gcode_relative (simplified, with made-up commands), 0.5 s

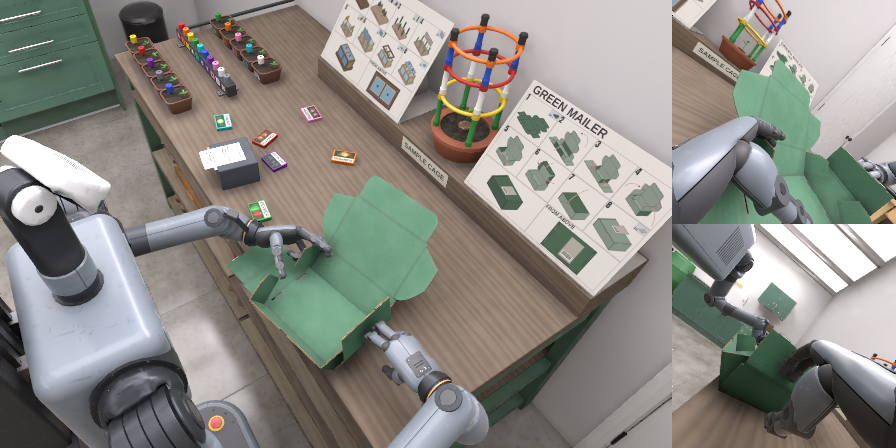R 480 -177 881, -3 62 -78, -2 78 62, 56, tips 17 11 123, 27 83 124, 6 83 124, -13 40 67. L 459 101 876, 5 -99 -16, -100 -5 -3, 96, tips 17 13 122, 29 -106 123, 6 -107 124, -13 -40 67. Base. Camera 144 -531 1819, 35 56 -75, 86 -51 2

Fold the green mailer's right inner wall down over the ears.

T1 G91 G1 X1.0 Y-3.1 Z0.0 A0.0 B0.0 C1.5 S55.7
T1 M100 (index) 0.0 -0.9 -0.6
